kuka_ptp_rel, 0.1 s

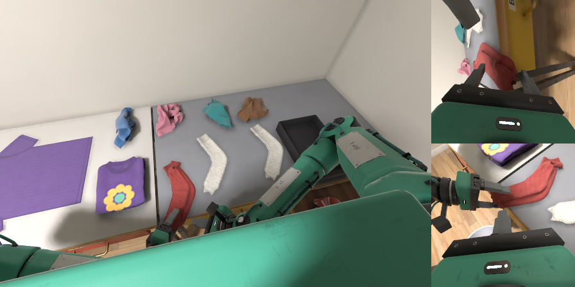R joints 58 31 -126 133 -18 -59 79, 283 15 863, 39 66 -64, 87 -50 1, 0. L joints 40 42 -122 124 -45 -71 12, 319 95 799, 75 -41 -52, -46 25 -85, 80. Torso joints 731. Base. Head -12 54. Camera 126 -15 1512, 57 -12 -81, -21 -98 0

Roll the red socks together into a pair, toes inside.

R: PTP_REL {A1 0.02, A2 0.02, A3 0.00, A4 -0.01, A5 0.00, A6 0.05, A7 0.01}
